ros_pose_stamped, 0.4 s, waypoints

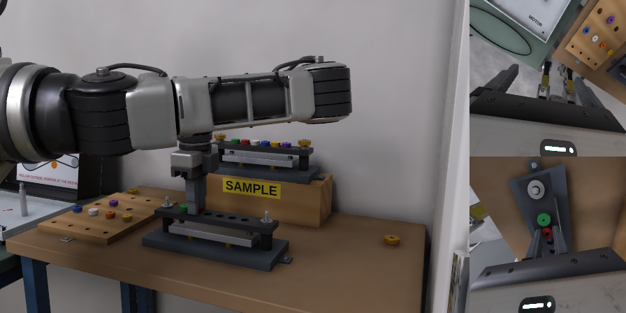R 348 -276 67, 0 -1 -100, 94 -34 1, 21. L 367 168 244, 0 0 -100, 0 -100 0, 110. Base. Camera -471 -427 347, 97 9 -21, 9 -100 0
right_pose: {position: {x: 0.3483, y: -0.2762, z: 0.0671}, orientation: {x: 0.818, y: 0.575, z: -0.001, w: 0.004}}
right_gripper: {position: 0.0206}
left_pose: {position: {x: 0.3672, y: 0.1681, z: 0.2440}, orientation: {x: 1.000, y: 0.001, z: 0.000, w: 0.001}}
left_gripper: {position: 0.1100}
base: {forward: 0.0000, left: 0.0000, turn_left: 0.000}

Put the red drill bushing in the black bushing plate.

right_pose: {position: {x: 0.3483, y: -0.2761, z: 0.0662}, orientation: {x: 0.818, y: 0.575, z: -0.001, w: -0.001}}
right_gripper: {position: 0.0336}
left_pose: {position: {x: 0.3675, y: 0.1681, z: 0.2439}, orientation: {x: 1.000, y: 0.001, z: 0.000, w: 0.001}}
